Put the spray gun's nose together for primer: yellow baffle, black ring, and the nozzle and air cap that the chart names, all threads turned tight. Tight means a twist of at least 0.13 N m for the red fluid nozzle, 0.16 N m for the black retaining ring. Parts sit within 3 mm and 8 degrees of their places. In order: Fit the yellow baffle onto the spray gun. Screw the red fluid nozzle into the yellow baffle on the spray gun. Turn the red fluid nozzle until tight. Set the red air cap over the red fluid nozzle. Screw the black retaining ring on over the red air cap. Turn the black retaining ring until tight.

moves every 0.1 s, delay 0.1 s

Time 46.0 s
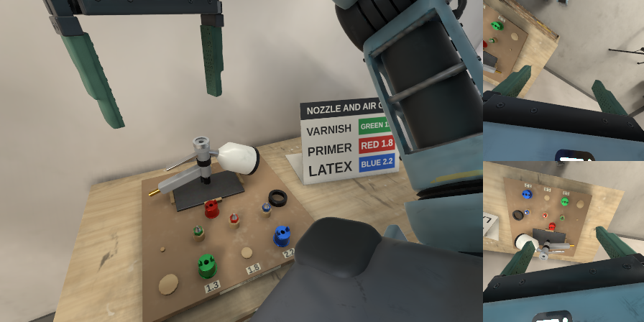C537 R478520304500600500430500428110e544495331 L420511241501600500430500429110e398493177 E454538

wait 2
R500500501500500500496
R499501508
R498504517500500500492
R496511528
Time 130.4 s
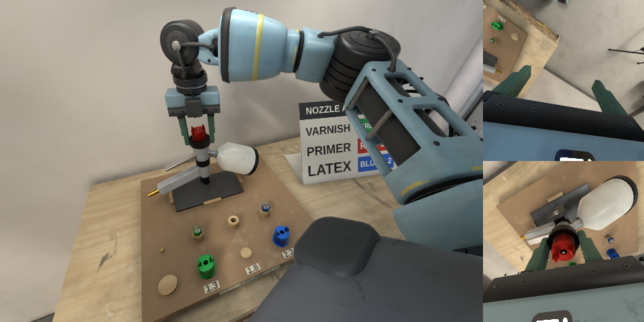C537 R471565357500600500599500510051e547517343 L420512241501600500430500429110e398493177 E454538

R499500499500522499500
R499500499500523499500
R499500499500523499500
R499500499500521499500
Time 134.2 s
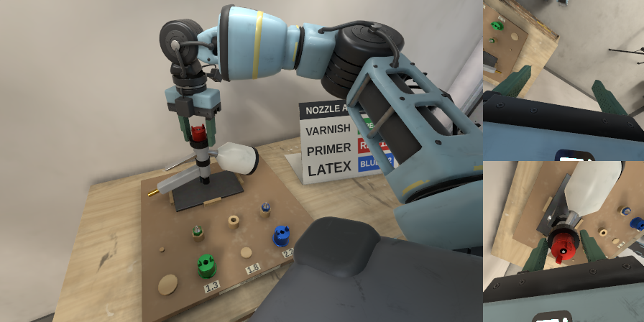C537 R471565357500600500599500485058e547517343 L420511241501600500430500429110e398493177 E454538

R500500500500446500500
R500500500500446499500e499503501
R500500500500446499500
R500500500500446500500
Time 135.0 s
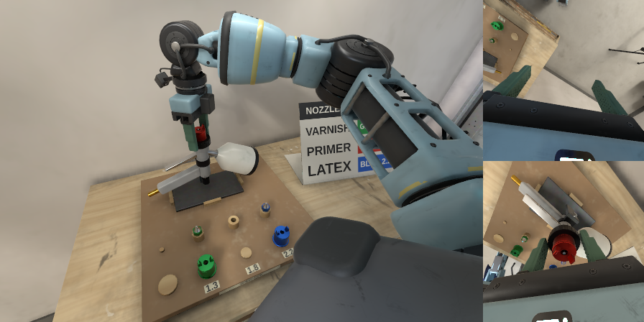C537 R471565357500600500506500600058e547521344 L420512241501600500430500429110e398493177 E454538

R500500500500455500500
R500501500500467500500e500500500
R500500500500481500500
R500499500500493500500
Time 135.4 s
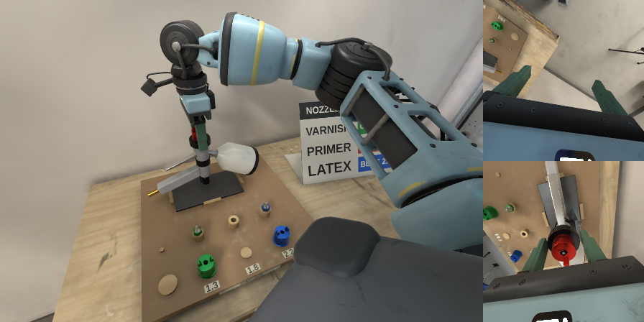C537 R471565357500600500456499590058e547522344 L420511241501600500430500429110e398493177 E454538

R500500500
R500500500500500500484
hold
hold
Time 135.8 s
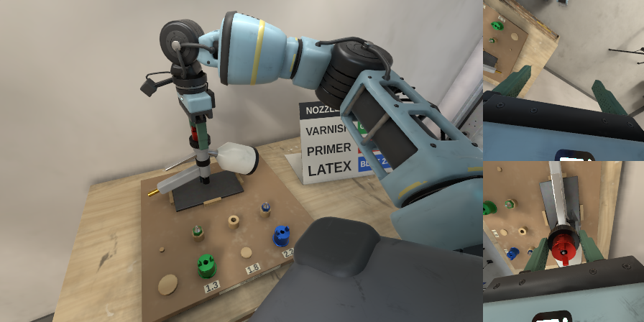C537 R471565357500600500454500589051e547522344 L420511241501600500430500429110e398493177 E454538

hold
R500500500500501500500
R500500500500508500500
R500500500500517500500
R500500500500522500500
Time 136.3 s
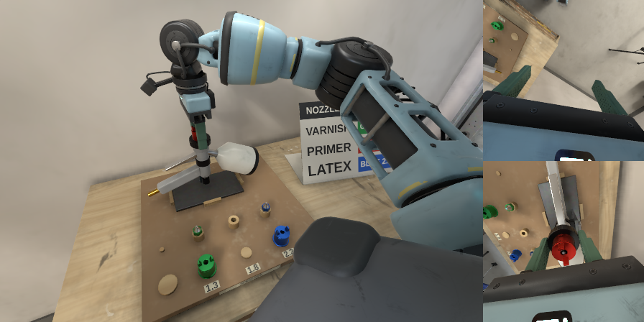C537 R471565357500600500466500594051e547522344 L420511241501600500430500429110e398493177 E454538

R500500500500523500500
R500500500500523500500
R500500500500522500500
R500500500500522500500
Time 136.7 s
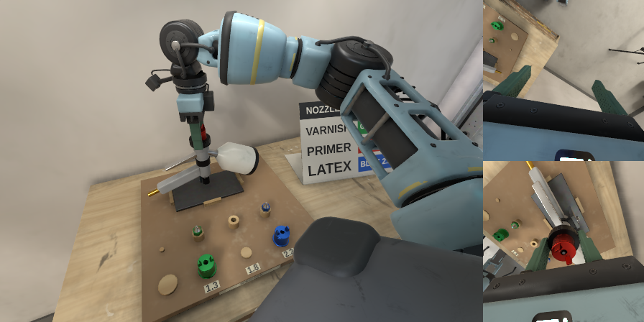C537 R471565357500600500501500600051e547521344 L420511241501600500430500429110e398493177 E454538

R500500500500523500500
R500500500500523500500e500496499
R500500499500522500500
R500500499500522500500
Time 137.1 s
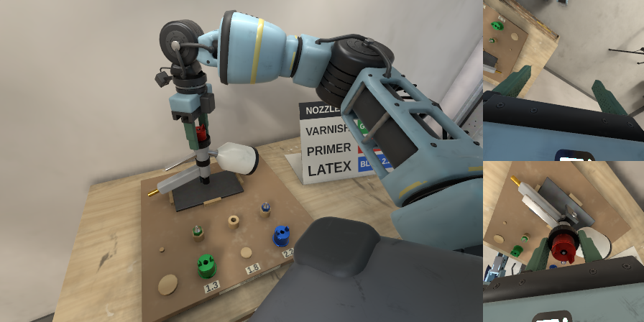C537 R471565357500600500535500594051e547520344 L420511241501600500430500429110e398493177 E454538

R500500499500522500500
R500500499500522500500
R500500499500522500500
R500500499501515500500
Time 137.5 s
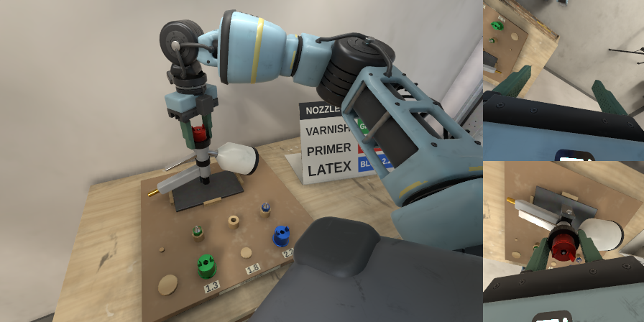C537 R471565357500600500567500574051e547520343 L420511241501600500430500429110e398493177 E454538

hold
hold
R500500499500509500500e500496499
R500500499500519500500
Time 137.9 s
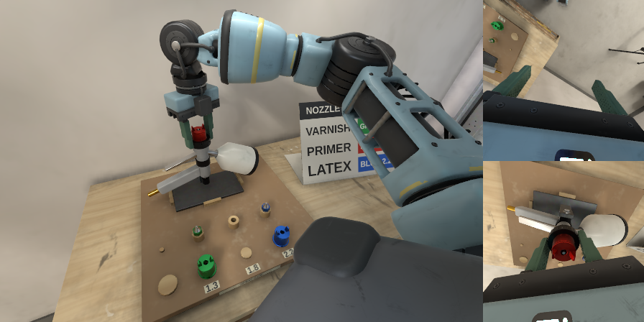C537 R471565357500600500573500569051e547519343 L420512241501600500430500429110e398493177 E454538

R500500499500522500500
R500500499500522500500
R500500499501523500500
R500500499501523500500
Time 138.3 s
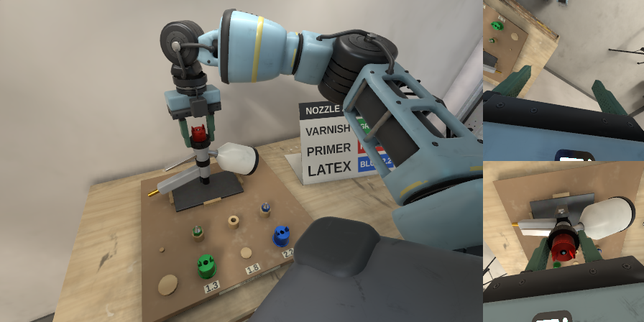C537 R471566357500600500592500540051e547519343 L420512241501600500430500429110e398493177 E454538

R500500499500522500500
R500500499500522500500
R499500499500522500500e499495498
R499500499500522500500
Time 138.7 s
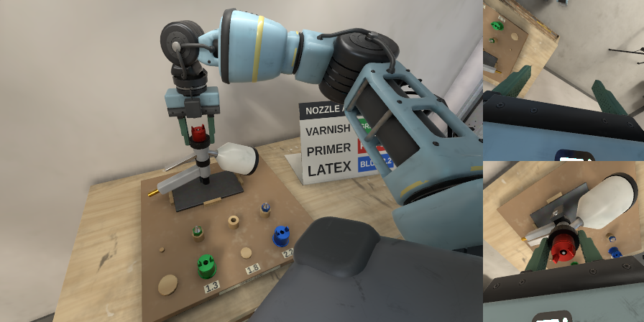C537 R471565357500600500600500506051e547517343 L420511241501600500430500429110e398493177 E454538

R499500499500522500500
R499500499500523500500
R499500499500523500500
R499500499500520500500
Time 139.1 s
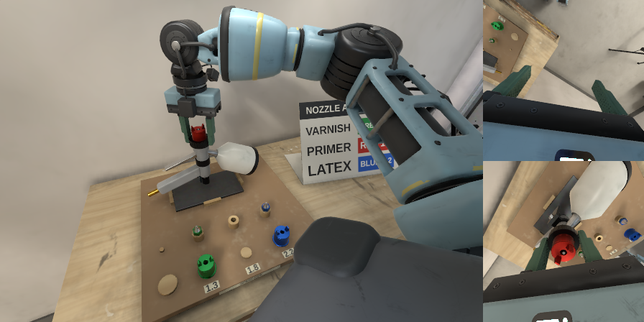C537 R471565357500600500596500471051e547516342 L420511241501600500430500429110e398493177 E454538

R499500499500512500500
hold
hold
R499500499500500500510
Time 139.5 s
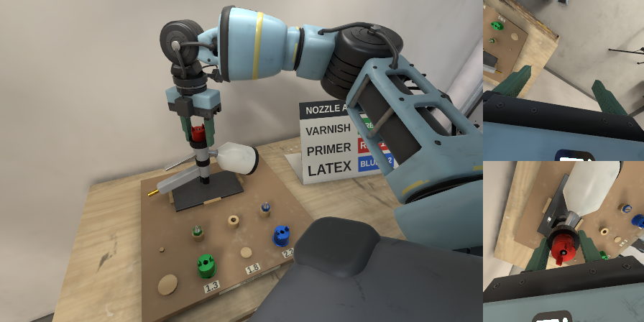C537 R472565357500600500592500461053e547516342 L420511241501600500430500429110e398493177 E454538

R499500499500500500507
R499500500500496500500
R500500500500480500500
R500500500500462500500
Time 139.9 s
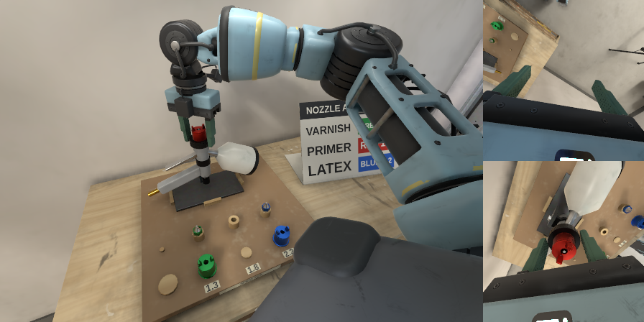C537 R471565357500600500598500481058e547517343 L420511241501600500430500429110e398493177 E454538

R500500500500454500500e500502501
R500500500500453500500
R500499500500453500500
R501500500500453499500
